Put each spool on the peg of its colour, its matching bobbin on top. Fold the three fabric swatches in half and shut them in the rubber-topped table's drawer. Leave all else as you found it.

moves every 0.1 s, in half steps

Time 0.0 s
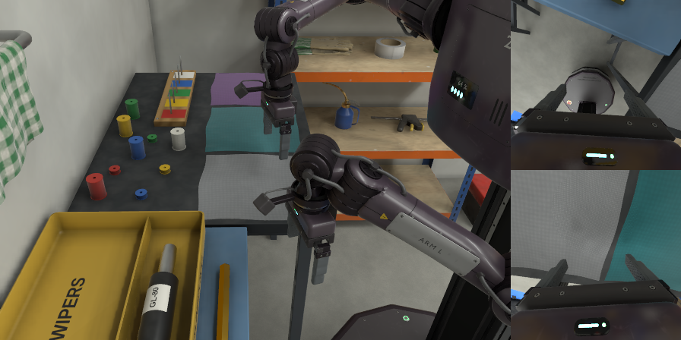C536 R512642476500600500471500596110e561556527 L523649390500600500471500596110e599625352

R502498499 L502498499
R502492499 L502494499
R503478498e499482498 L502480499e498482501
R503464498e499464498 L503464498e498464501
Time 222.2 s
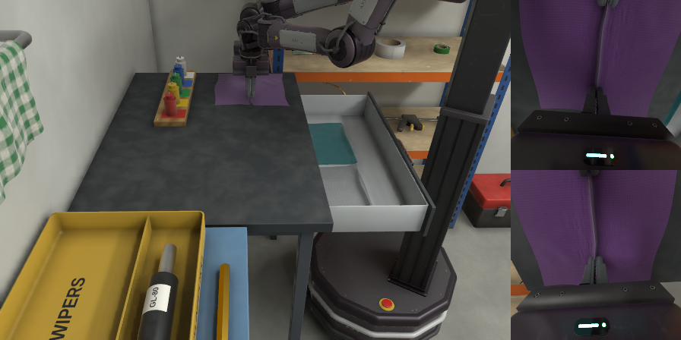C536 R495654601500600500400500496002e581572588 L496654567500600500600500504002e556586500

Re486484521
Re485480522 L502502499
Re482476522
Re477472523
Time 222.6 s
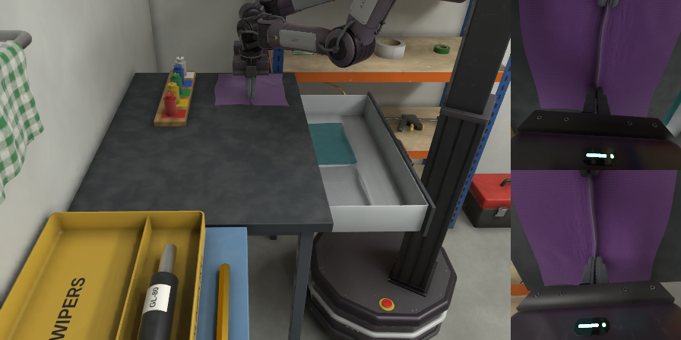C536 R495654601500600500400500496002e579569592 L496654567500600500600500504002e556586500

R506500498e478474517 L502500499
R506490498 L502490499
R504476499 L503476498
R503458498 L503460498
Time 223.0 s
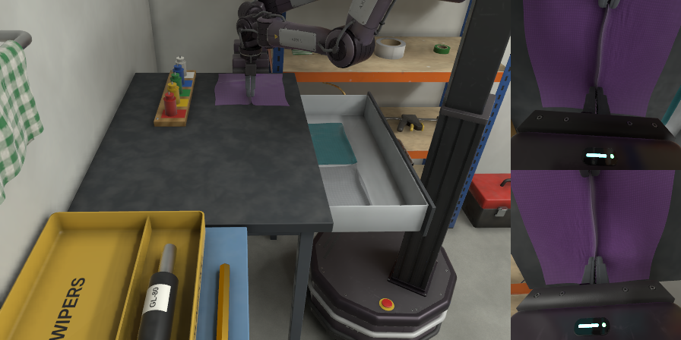C536 R495652601500600500400500496002e578567595 L496652567500600500600500504002e556586499

R503446498 L503448498
R503438498 L503438495
R502432496e492494496 L503432495
R503430490e490494490 L502430493
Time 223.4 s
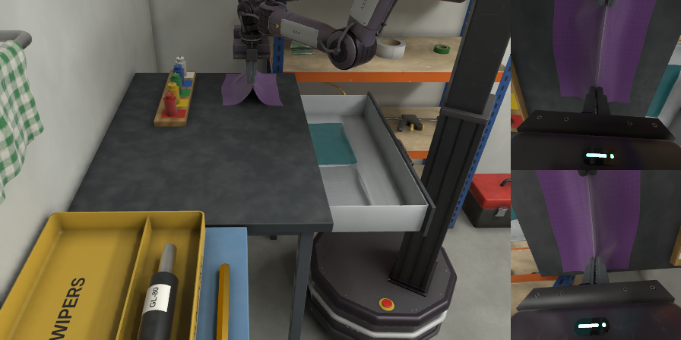C536 R495639601500600500400500496002e580569594 L496639566500600501600500504002e556587498

R504432489e491498482 L503434490
R506438488e490500475 L504438486
R506446488 L505446483
R506458485 L505458483
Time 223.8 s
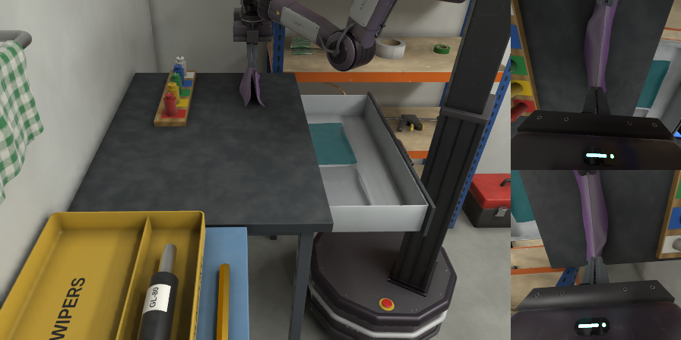C536 R496626599500600500400500496002e579570588 L497626564500600501600500504002e556587496

R506470488502502499500 L504470486
R505484493
hold
L502500499
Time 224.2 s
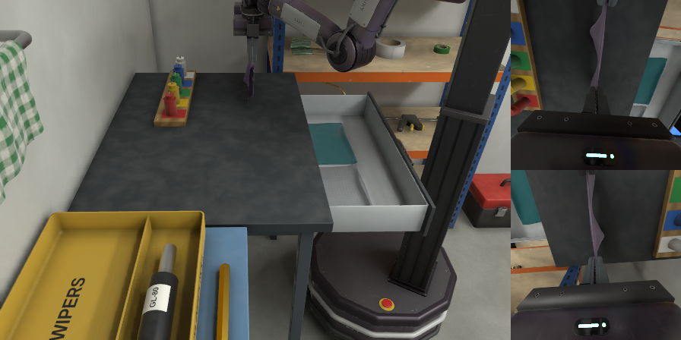C536 R496622597500600500400500497002e579570585 L497622562500600500600500504002e556587496

hold
hold
hold
hold
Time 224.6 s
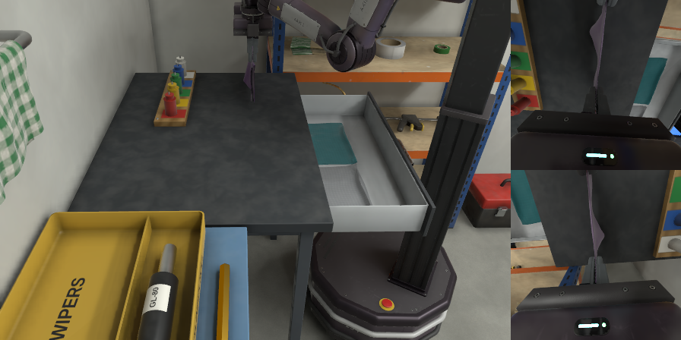C536 R496622597500600500400500497002e579570585 L497622562500600500600500504002e556587496

hold
hold
hold
hold
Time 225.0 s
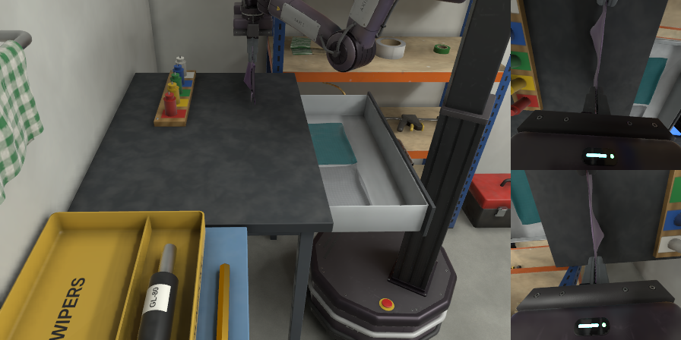C536 R496622597500600500400500497002e579570585 L497622562500600500600500504002e556587496

hold
hold
hold
hold
hold
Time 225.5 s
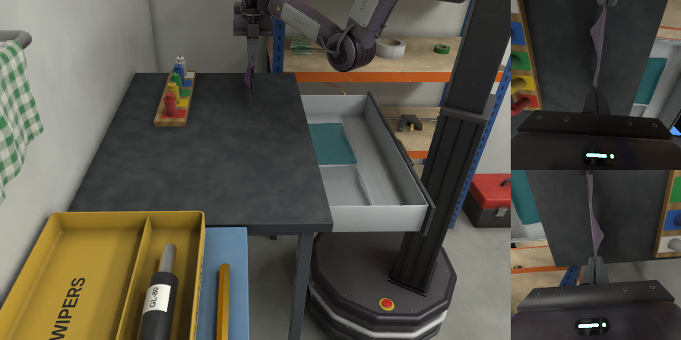C536 R496622597500600500400500497002e579570585 L497622562500600500600500504002e556587496

Re486484514
Re479474522
R502498499e479472525
Re480472526
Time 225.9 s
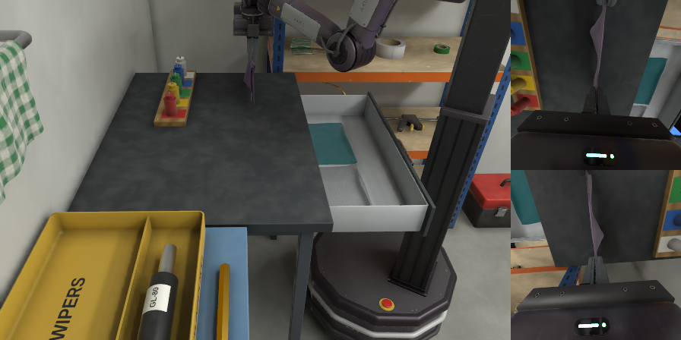C536 R496622597500600500400500497002e576567588 L497622562500600500600500504002e556587496

Re483474524
hold
hold
R504496499
